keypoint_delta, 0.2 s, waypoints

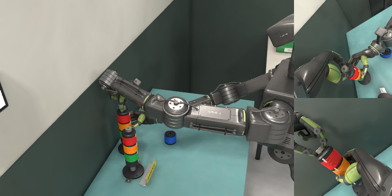R -154 861 1150, -77 20 -60, -61 0 79, 50, tips 15 15 124, 21 79 125, 4 80 125, -12 79 122, -28 88 110. L -156 757 1150, 0 100 0, -5 0 -100, 18, tips 16 -29 124, 24 -63 125, 7 -62 125, -10 -41 57, -22 -42 51. Base. Camera 1798, -3 53 85, 100 6 0

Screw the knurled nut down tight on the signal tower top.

R500500500491500511509501488t501540487i499478495m500486497r500493499l500501500 L501500502497500514499500484t499486496i499508497m500506498r500499499l500500500 B500500500
